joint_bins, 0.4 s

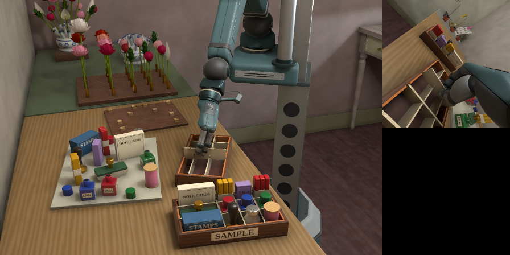R joints -84 45 93 -4 -20, 124 667 61, 23 15 -96, -18 98 11, 0, tips 16 41 123, 21 52 125, 5 52 125. Torso joints 618. Base. Camera -133 1672 637, 25 -86 -44, -96 -26 -2

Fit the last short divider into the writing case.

128 131 128 125 128 0 128 128 128 128 128 128 128 128 128 128 128 128 128
